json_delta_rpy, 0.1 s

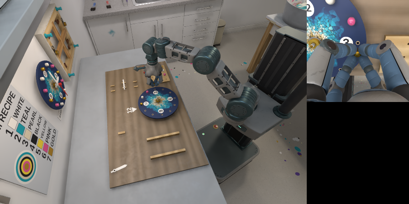R 446 -374 105, 0 0 -100, -89 -46 0, 11, tips 0 -16 157, 15 0 158, 0 14 158, -15 0 157. Base. Camera 786 300 839, -27 -57 -77, -87 50 -6

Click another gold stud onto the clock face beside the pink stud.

{"arm": {"grip": 0.00}}
